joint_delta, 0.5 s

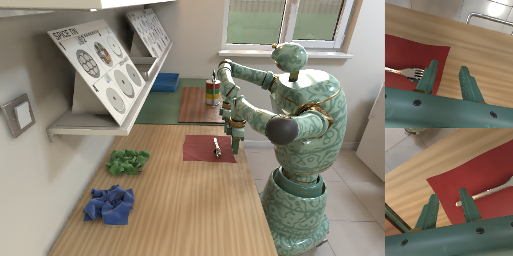R joints 123 19 -99 115 -109 97 -100, 436 -27 69, 1 0 -100, 25 97 0, 36. L joints 131 49 -106 131 131 -97 109, 426 183 79, 0 0 -100, 0 100 0, 37. Torso joints 153. Base. Camera 615 1111 676, 0 -88 -47, -100 -1 2

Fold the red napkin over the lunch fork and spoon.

R500507480530498477389500 L461437495496443542543500 B500500500
